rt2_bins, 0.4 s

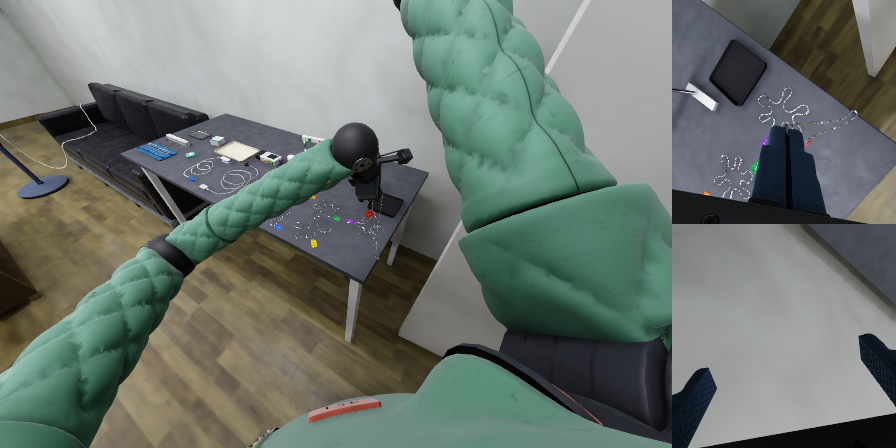R 1028 -596 748, 47 -17 -87, 4 99 -17, 110. L 555 -305 280, 28 -49 -82, -77 40 -50, 1. Camera 142 -33 650, 66 -24 -71, -35 -94 0

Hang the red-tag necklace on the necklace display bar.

0 128 128 128 128 128 128 0 126 128 159 113 117 126 255
